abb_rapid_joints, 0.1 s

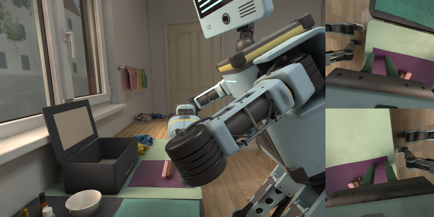R joints 84 33 -86 123 60 -93 -2, 345 -101 16, -1 0 -100, -100 -1 1, 29. L joints 88 34 -91 124 62 -90 1, 342 104 18, 0 0 -100, 100 0 0, 31. Torso joints 408. Base. Camera 332 792 389, 13 -98 -14, -99 -13 -5
T_ROB_R: MoveAbsJ [84.5,32.9,-86.5,123.3,60.4,-92.8,-1.5], vmax, fine, tool0;
T_ROB_R: g_MoveTo 28.8;
T_ROB_L: MoveAbsJ [88.4,33.6,-90.7,124.5,61.6,-90.1,0.8], vmax, fine, tool0;
T_ROB_L: g_MoveTo 30.8;
Set_torso [408.1];
Set_base [0.0,0.0,0.0];

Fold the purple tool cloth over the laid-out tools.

T_ROB_R: MoveAbsJ [84.4,32.9,-86.6,123.2,60.2,-92.7,-1.6], vmax, fine, tool0;
T_ROB_L: MoveAbsJ [88.3,33.6,-90.8,124.4,61.5,-90.0,0.7], vmax, fine, tool0;
